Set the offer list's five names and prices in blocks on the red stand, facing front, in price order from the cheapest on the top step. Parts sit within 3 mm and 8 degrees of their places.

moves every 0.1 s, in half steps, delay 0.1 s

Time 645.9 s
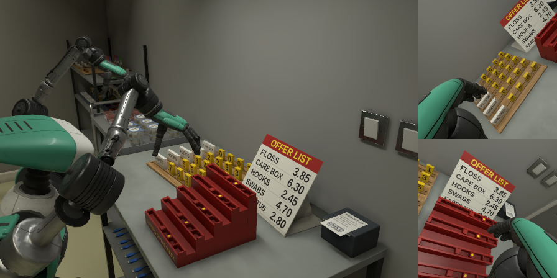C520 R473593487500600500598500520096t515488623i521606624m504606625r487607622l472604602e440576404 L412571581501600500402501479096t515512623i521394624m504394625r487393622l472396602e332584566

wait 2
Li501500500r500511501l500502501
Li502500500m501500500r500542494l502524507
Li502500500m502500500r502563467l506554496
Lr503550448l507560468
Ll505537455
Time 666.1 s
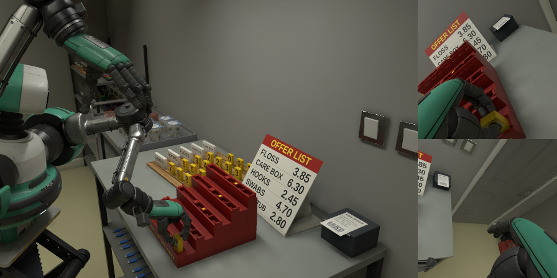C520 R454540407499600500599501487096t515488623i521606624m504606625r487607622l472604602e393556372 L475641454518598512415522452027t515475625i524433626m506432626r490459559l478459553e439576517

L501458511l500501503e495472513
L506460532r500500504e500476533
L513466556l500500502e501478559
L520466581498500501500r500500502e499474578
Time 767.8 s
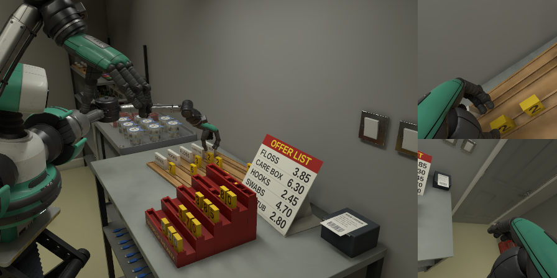C520 R454539407499600500599500487096t515488623i521606624m504606625r487607622l472604602e393556372 L500641621502600499417501445032t514476624i524430625m506429625r490460566l478461559e394591602

L502526499
L502534499i500505500m500505500
L500534500t500496500i500505500m500506500
L498526501i500505500m500505500e501496502
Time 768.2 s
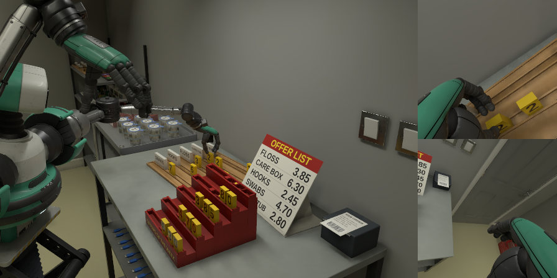C520 R454539407499600500599500487096t515488623i521606624m504606625r487607622l472604602e393556372 L500647620501600499417501445022t515472624i524435625m506435626r490460566l478461559e394592602

L500514500t500496500i500505500m500506500
Lt500496500i500505500m500506500
Lt500496500i500505500m500506500
L498500501t500501500i500505500m500501500
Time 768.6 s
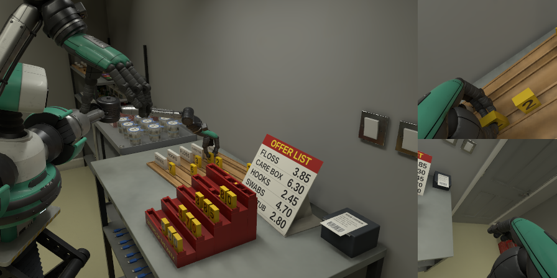C520 R454539407499600500599500487096t515488623i521606624m504606625r487607622l472604602e392556372 L500650620502600499417501445012t515468625i524441626m507442626r490460566l478461559e395591602

Lt500496498i499502499m500502498
Lt501489497i499503498m499504497r500500498l501499498
Lt501483495i499504498m499507497r500500497
L500498500t501485496i499506498r500500497l501500497
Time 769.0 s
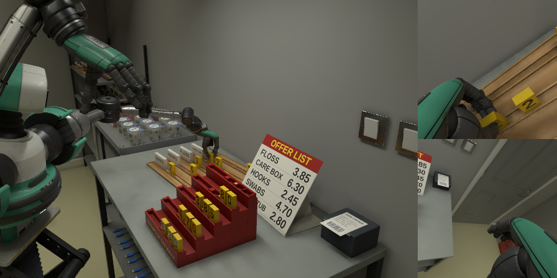C520 R454540407499600500599501487096t515488623i521606624m504606625r487607622l472604602e392556372 L500650621501600499417501445010t515467624i524442625m506443625r490460565l479461558e394591602

L499486498m500507497r500500497l501500497
L500472496r500500497
L495462485r500500497l500500498
L491454467r500500497l500500498
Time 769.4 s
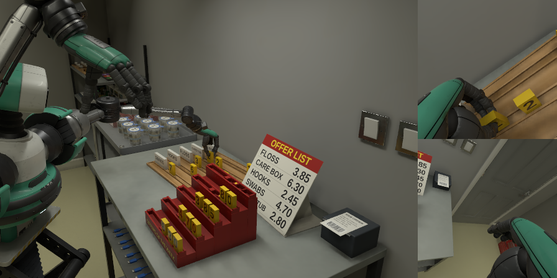C520 R454539407499600500599501487096t515488623i521606624m504606625r487607622l472604602e392556372 L500646620501600499417501445010t515467624i524442625m507442625r490460561l479461555e393591602

L488450442
L490448418r500499497l500499498
L495448405
L502446400
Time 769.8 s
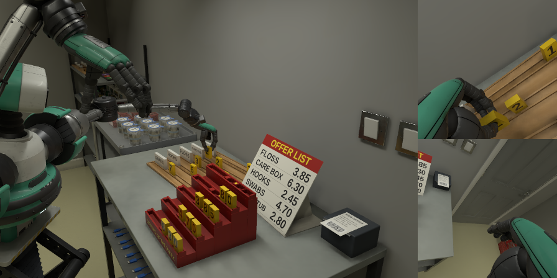C520 R454539407499600500599501487096t515488623i521606624m504606625r487607622l472604602e392556372 L498636606502600499417501445010t515467624i524442625m507442625r490459558l479460553e392590603

L507446397500502500500r500499499l500499499
Re500502500 L507448397e531472486
L506448395498504501500e534464482
L504448396r499499499l500499499
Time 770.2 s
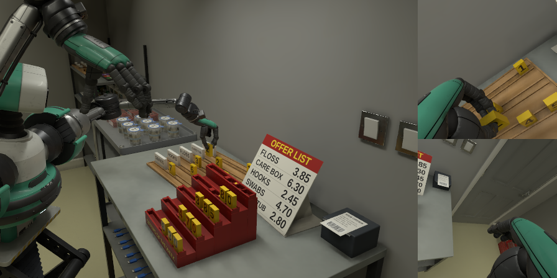C520 R454540407499600500599501487096t515488623i521606624m504606625r487607622l472604602e393556372 L499625585502600500416502446010t515467624i524442625m507442625r490459557l478459551e397585600

L502450395501504502500
L500452396
L500454396500502500500
L499458394498502501500
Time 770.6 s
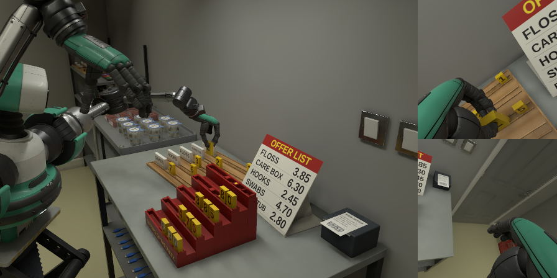C520 R454539407499600500599500487096t515488623i521606624m504606625r487607622l472604602e393556372 L499615563501600500415501447010t515467624i524442625m507442625r490458556l478458551e406578594

L500462392498504501500e544458457
L501468389
L503474388500504500500
L505484387
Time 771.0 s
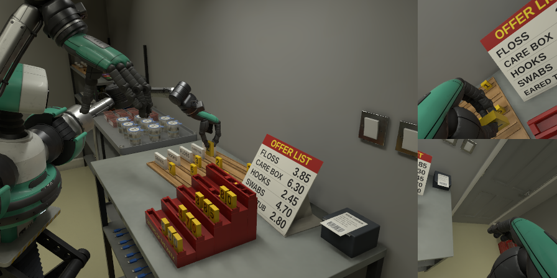C520 R454539407499600500599501487096t515488623i521606624m504606625r487607622l472604602e393556372 L499607540501600500414501449010t515467624i524442625m507442625r489458556l478458551e416570584

L505494387500504500500e547472436
L506506387e545472430
L509516387498504501500
L509524392
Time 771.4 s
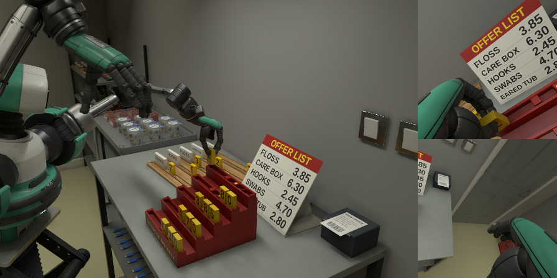C520 R454539407500600500599500487096t515488623i521606624m504606625r487607622l472604602e392556372 L500607517501600500413501451010t515467624i524442625m507442625r489458556l478458551e426565569

L510528403499502498500
L512526417
L509524443e520502453
L504520467e512502470
